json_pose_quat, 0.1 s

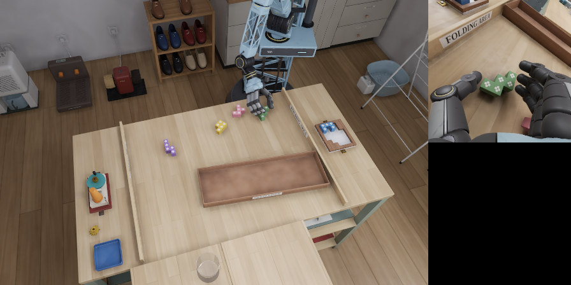R 629 -116 885, 70 42 -57, 65 -71 28, 75, tips 0 -50 176, 30 48 178, 0 48 178, -30 48 178. Base. Camera 1806 -381 2241, -57 -1 -82, -2 100 0
{"arm": {"position": [0.629, -0.116, 0.885], "rotation": [0.043, -0.801, -0.381, -0.460], "gripper": 0.075, "thumb": [0.000, -0.050, 0.176], "index": [0.030, 0.048, 0.178], "middle": [0.000, 0.048, 0.178], "ring": [-0.030, 0.048, 0.178]}, "base": [0.000, 0.000, 0.000]}

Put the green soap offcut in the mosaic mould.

{"arm": {"position": [0.629, -0.116, 0.883], "rotation": [0.042, -0.801, -0.380, -0.460], "gripper": 0.070, "thumb": [0.000, -0.048, 0.176], "index": [0.030, 0.047, 0.178], "middle": [0.000, 0.047, 0.178], "ring": [-0.030, 0.045, 0.178]}}
